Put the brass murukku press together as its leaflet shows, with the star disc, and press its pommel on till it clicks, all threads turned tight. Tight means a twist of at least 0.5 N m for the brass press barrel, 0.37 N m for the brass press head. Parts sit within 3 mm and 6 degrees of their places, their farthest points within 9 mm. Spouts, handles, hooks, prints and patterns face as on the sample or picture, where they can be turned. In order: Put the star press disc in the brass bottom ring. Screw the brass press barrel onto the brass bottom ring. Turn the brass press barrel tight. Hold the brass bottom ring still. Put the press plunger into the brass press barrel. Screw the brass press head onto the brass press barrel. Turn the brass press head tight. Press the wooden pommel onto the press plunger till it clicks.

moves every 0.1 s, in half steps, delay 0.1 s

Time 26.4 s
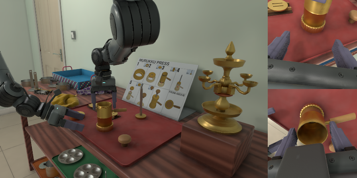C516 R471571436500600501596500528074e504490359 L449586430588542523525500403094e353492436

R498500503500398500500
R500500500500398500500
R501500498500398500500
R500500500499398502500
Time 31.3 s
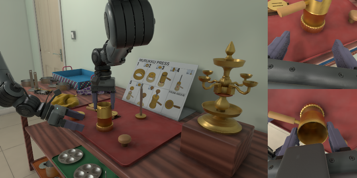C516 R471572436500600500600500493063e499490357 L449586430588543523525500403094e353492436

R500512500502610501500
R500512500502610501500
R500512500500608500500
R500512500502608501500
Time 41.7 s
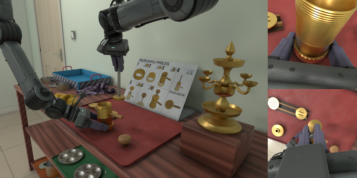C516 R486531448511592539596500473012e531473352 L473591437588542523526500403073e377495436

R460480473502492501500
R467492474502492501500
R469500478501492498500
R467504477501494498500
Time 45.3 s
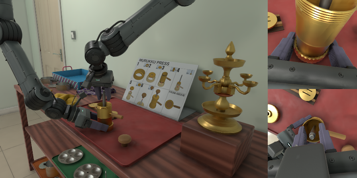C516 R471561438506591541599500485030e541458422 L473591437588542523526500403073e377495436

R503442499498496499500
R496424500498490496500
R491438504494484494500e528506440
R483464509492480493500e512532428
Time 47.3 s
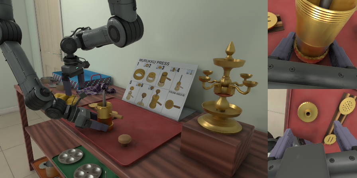C516 R432564463502599511527489596092e496490410 L473591437588542523526500403073e377495436

R504590498487442502500
R505568496490456501500
R504542498495472501500
R502518497
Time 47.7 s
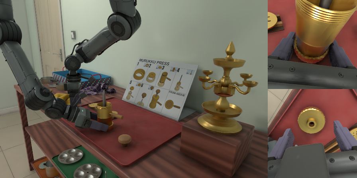C516 R432583463500600501484499599092e493485423 L473591437588542523526500403073e377496436

R504504498500498500500
R501500498
hold
hold
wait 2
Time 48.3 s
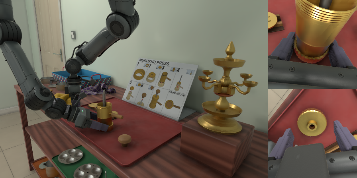C516 R432585463500600500479500598092e492484424 L473591437588542523526500403073e377495436

R502500497
hold
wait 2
R501514498
R501526498
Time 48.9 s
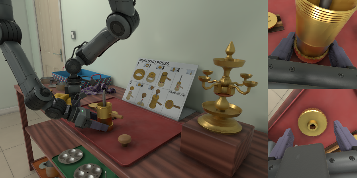C516 R432585462500600500479500598092e492485424 L473591437588542523526500403073e377495436

R501534498
R502536501500500500471
R501530498
R501518498
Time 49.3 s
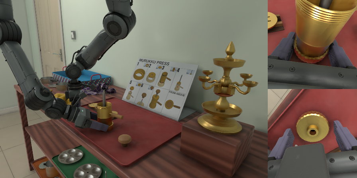C516 R432592462500600500479500598092e489485424 L473591437588542523526500403073e377495436

R500508500
R503504499
hold
hold
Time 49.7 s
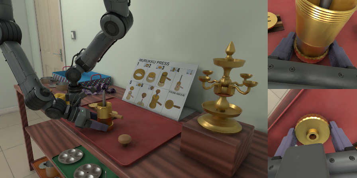C516 R432595462500600500479500598073e487485424 L473591437588542523526500403073e377495436

hold
hold
R501490498
R501472498500496500500
R502446501500478500500
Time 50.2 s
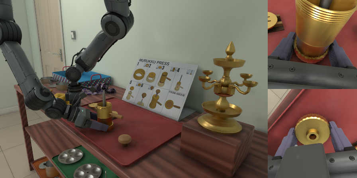C516 R432593462500600500478500598073e488485424 L473591437588542523526500403073e377496436

R502424501500458500500
R502410501500444500500
R500402500498436499500
R500400500498434499500e520466542
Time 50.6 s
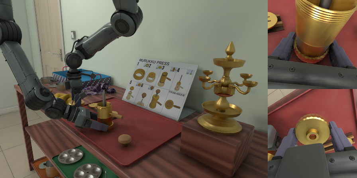C516 R433576462500600501447499585073e496482427 L473591437588542523526500403073e377496436

R501400498500434500500e520460546
R512404491500432500500e530446556
R527412481498432499500e544428564
R551434467498434499500e559416557
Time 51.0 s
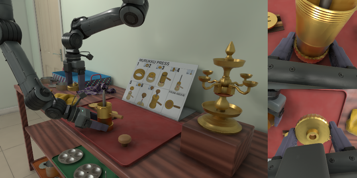C516 R434555461500600501412499548073e502473437 L473591437588542523526500403073e377495436

R569458452498434499500e573426533
R581478443498434499500e581448500
R582488441498434499500
R584492442498434499500
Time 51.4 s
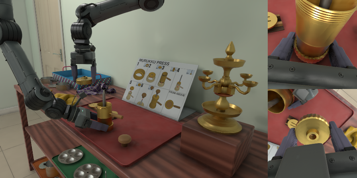C516 R449547451500600501400500500073e517458444 L473591437588542523526500403073e377495436

R581492443498434499500
R577496447499438502500
R566502453499446502500
R546512469500462500500
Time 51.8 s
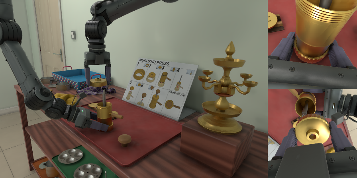C516 R467546439500600500412500453073e535451436 L473591437588542523526500403073e377495436

R525520484500478500500
R510524494498490499500
R504524498
R501518498
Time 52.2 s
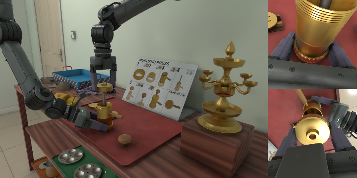C516 R472550436500600500420500440073e540450430 L473591437588542523526500403073e377495436

R501510498
R500504500
hold
hold
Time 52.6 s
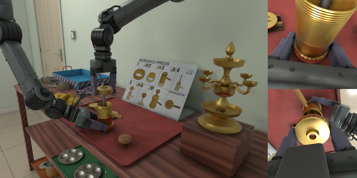C516 R471553436500600500420500441073e540452430 L473591437588542523526500403073e377495436

hold
R500500500
R499506502
R501510503
R502510501
R501508498
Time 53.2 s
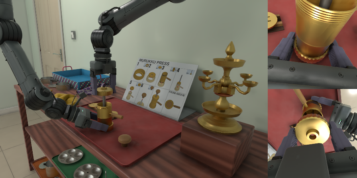C516 R471554436500600500419500441073e539452430 L473591437588542523526500403073e377495436

R501510498
R501510498
R501510498
R501510498
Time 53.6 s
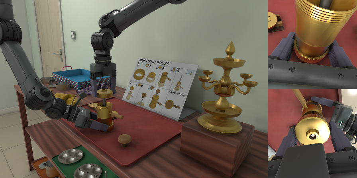C516 R471557436500600500419500441073e539454429 L473591437588542523526500403073e377495436

R501510498
R501508498
R502508501
R502510501
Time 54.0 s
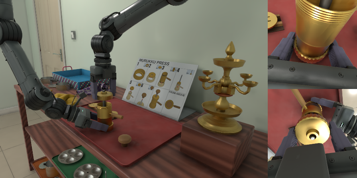C516 R471559436500600500420500441073e538455429 L473591437588542523526500403073e377495436

R501510498
R501510498
R501510498
R501510498
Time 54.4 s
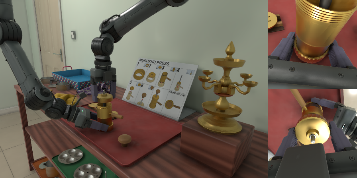C516 R471562436500600500419500441073e538456428 L473591437588542523526500403073e377495436

R501510498
R502510501
R502510501
R501508498
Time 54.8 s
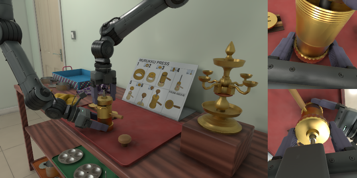C516 R471564436500600500419500441073e537457428 L473591437588542523526500403073e377495436

R501508498
R501510498
R501510498
R501510498
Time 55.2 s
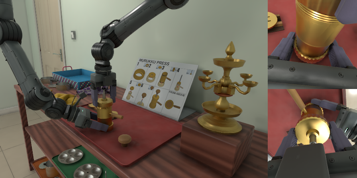C516 R471567436500600500419500441073e536458428 L473591437588542523526500403073e377495436

R501510498
R501510498
R501510498
R501498498 L501500498500500500500
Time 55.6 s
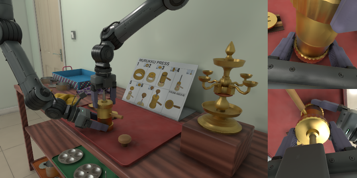C516 R471568436500600500420500441073e536459427 L473591437588542523526500403073e377495436

hold
hold
hold
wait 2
R501502498500514500500
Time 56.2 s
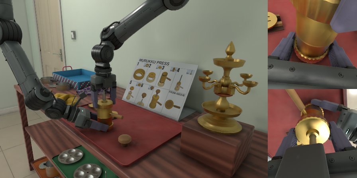C516 R471568436500600500420500441073e536459427 L473591437588542524526500403073e377495436

R501504498500534500500
R501504498500554500500
R501504498500572500500
R500504500500590500500
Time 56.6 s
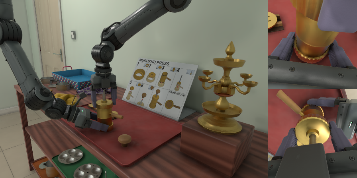C516 R471568436500600500405500467073e537461424 L473591437588542523526500403073e377495436

R500504500500604500500
R503504499500610500500
R503504499500610500500
R503504499500608500500
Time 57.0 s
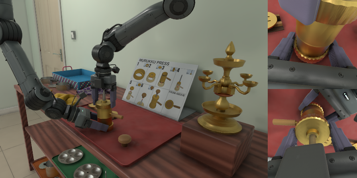C516 R471569436500600500410500543073e537468413 L473591437588542523526500403073e377495436

R503504499500610500500
R503504499500610500500e488526456
R503504499500610500500
R503504499500610500500
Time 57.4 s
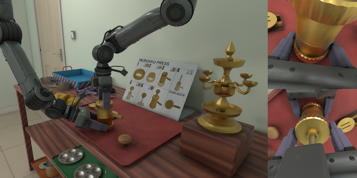C516 R471569436500600500470500596073e536474403 L473591437588542523526500403073e377495436

R503504499498610499500
R503504499498610499500
R503504499498610499500
R503504499498612499500
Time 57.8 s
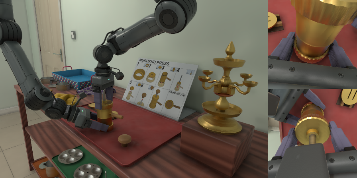C516 R471569436500600500550500586073e531479392 L473591437588542523526500403073e377495436

R501504498500610500500
R501504498500610500500e469520454
R501504498500610500500
R501504498500610500500
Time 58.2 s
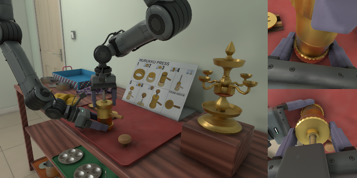C516 R471569436500600500598500521073e525484382 L473591437588542523526500403073e377495436

R501504498500610500500
R501504498500610500500
R501504498500610500500e450510450
R501504498500610500500
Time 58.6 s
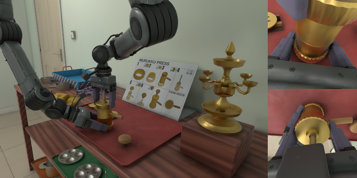C516 R471569436500600500581500442073e514489370 L473591437588542523526500403073e377495436

R501504498500610500500
R501504498500610500500
R501504498500610500500e463500465
R500504500500610500500
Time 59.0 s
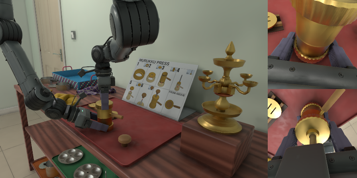C516 R471569436500600500512500401073e502490359 L473591437588542523526500403073e377495436

R500504500500610500500e452496463
R500504500500610500500e445496464
R500504500502610501500e443498474
R502504501502612501500e440500488
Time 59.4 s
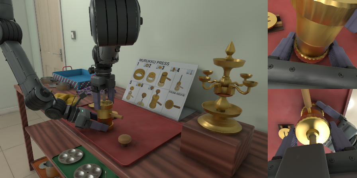C516 R471569436500600500435500424073e492489352 L473591437588541523526500403073e378495435

R502504501502610501500e431502499
R502504501502610501500e419504513
R502504501502608501500e406502522
R502504501500594500500e402498526
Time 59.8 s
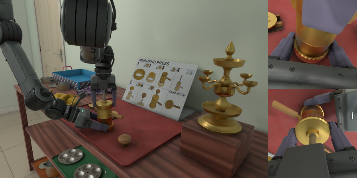C516 R471569436500600500400500496073e479490352 L473591437588541523526500403073e378495436

R502502501500576500500e401492531
R502502501501554498500
R502500501501534498511
R503500499501520498500
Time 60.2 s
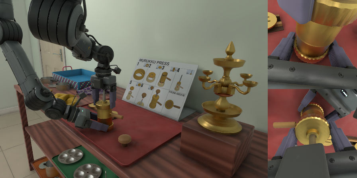C516 R471569436500600500411500545073e461489358 L473591437588541523526500403073e378495435

R503498499500510500500e478496506
hold
hold
R500500500501500498500
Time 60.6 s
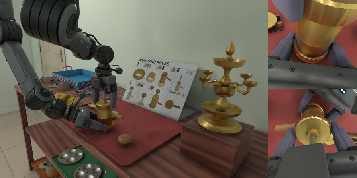C516 R472569436500600500414500551084e457488359 L473591437588541523526500403073e378495435

hold
hold
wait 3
R499500502
hold
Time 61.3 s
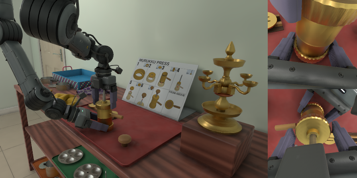C516 R471569436500600500414500551084e457488359 L473591437588541523526500403073e378495435

hold
hold
R501500498500484500500
R501500498500466500500
R502500501500446500500
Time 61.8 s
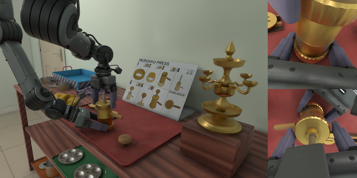C516 R471569436500600500411500546084e458488359 L473591437588541523526500403073e378495435

R500500500500428500500e555508481
R501500498500412500500
R500500500500400500500
R499500502499394502500
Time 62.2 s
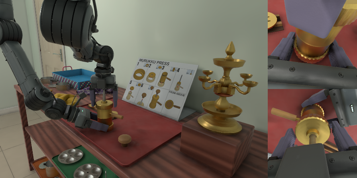C516 R471569436501600500400501495084e469490355 L473591437588541523526500403073e377495436

R500500500499392502500
R500498500502392501500
R500498500502394501500
R498500499499394502500
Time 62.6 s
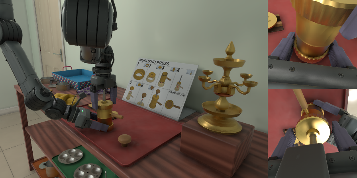C516 R471569436501600500436500423084e480490352 L473591437588541523526500403073e377495436

R500500500499394502500e533498496
R500500500500394500500
R502500501502392501500
R497500501501392503500
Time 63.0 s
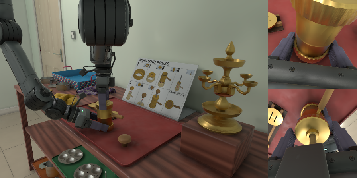C516 R472569436501600500513500401084e489489351 L473591437588541523526500403073e377495436

R498500499499394502500
R501500498500394500500
R500500500500394500500
R500500500500392500500
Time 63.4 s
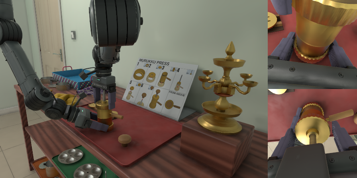C516 R471569436500600500582500442084e493489352 L473591437588541523526500403073e377495436

R500500500500392500500
R500500500499394502500
R500500500497394501500
R500500500500394500500e544500544
